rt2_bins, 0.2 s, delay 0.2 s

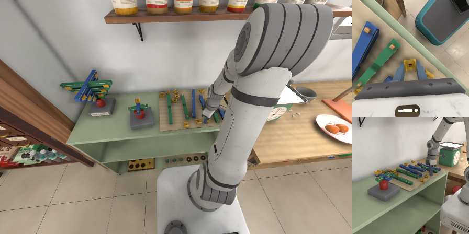R 419 -100 22, 0 0 -100, -72 69 -1, 29. Base. Camera -1 142 610, 62 -7 -78, -11 -99 0

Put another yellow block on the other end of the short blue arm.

0 128 131 145 129 127 127 255 128 128 128
